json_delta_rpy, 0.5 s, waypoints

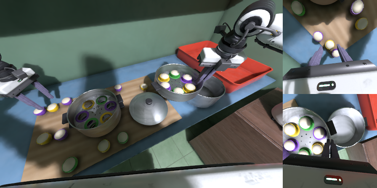R 467 -311 175, 19 -4 -98, -18 -98 1, 5. L 464 474 86, 0 0 -100, -99 17 0, 62. Base. Head -4 50. Camera 147 -6 488, 64 -4 -77, -7 -100 0

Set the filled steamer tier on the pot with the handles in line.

{"right": {"position": {"x": 24.8, "y": -121.7, "z": -3.9}, "rotation": {"roll": 0.6, "pitch": -0.7, "yaw": -1.4}, "grip": 0.00}, "left": {"position": {"x": -0.2, "y": 0.0, "z": 0.5}, "rotation": {"roll": 0.0, "pitch": -0.2, "yaw": 0.0}}, "base": {"forward": 0.0, "left": 0.1, "turn_left": 0.0}}
